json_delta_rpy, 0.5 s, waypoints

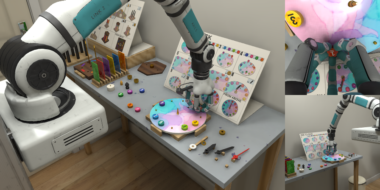R 641 17 40, 1 0 -100, 90 43 0, 18, tips 0 -17 145, 16 -5 145, 10 14 145, -10 14 145, -16 -6 145. Base. Camera -62 -584 721, 48 68 -55, 79 -61 -7

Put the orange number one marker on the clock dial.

{"arm": {"position": {"x": -1.1, "y": 0.4, "z": -11.3}, "rotation": {"roll": -0.2, "pitch": 0.6, "yaw": 0.0}, "grip": 0.02, "thumb": {"thumb_x": 0.0, "thumb_y": 21.9, "thumb_z": -14.4}, "index": {"index_x": -29.9, "index_y": 9.4, "index_z": -23.0}, "middle": {"middle_x": -19.1, "middle_y": -26.0, "middle_z": -23.1}, "ring": {"ring_x": 19.2, "ring_y": -25.4, "ring_z": -23.1}, "little": {"little_x": 29.5, "little_y": 10.5, "little_z": -22.6}}, "base": {"forward": 0.2, "left": 0.2, "turn_left": 0.0}}
